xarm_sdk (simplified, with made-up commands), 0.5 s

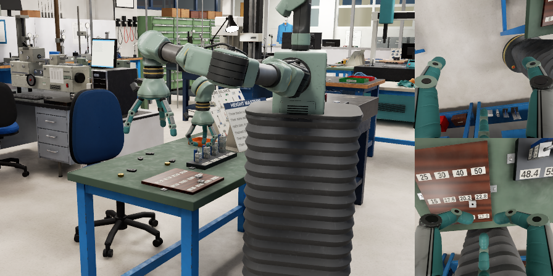R 406 -119 127, 0 -1 -100, -83 -56 0, 39, tips 0 -28 132, 24 14 133, -24 14 133. L 424 420 303, 0 0 -100, 0 -100 0, 142, tips 0 82 147, 71 -41 147, -71 -41 147. Base. Camera -39 1744 582, 22 -95 -22, -97 -22 1
right.set_servo_cartesian([405.9, -118.9, 127.2, 179.8, -0.3, -55.6])
right.set_gripper_position(236)
right.move_thumb(0.0, -28.0, 132.3)
right.move_index(23.9, 13.7, 132.6)
right.move_middle(-23.8, 13.9, 132.5)
left.set_servo_cartesian([424.4, 420.1, 303.5, -180.0, 0.1, 0.0])
left.set_gripper_position(850)
left.move_thumb(0.0, 82.0, 146.6)
left.move_index(71.1, -41.0, 146.5)
left.move_middle(-71.1, -41.1, 146.5)
base.move(0.0, 0.0, 0.0)

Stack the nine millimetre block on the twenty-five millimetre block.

right.set_servo_cartesian([406.7, -76.1, 69.9, 179.8, -0.2, -56.3])
right.move_thumb(0.0, -28.1, 132.2)
right.move_index(23.9, 13.8, 132.6)
right.move_middle(-23.9, 14.0, 132.4)
left.set_servo_cartesian([424.3, 420.1, 303.5, -180.0, 0.1, 0.0])
base.move(-0.2, -0.1, 0.0)
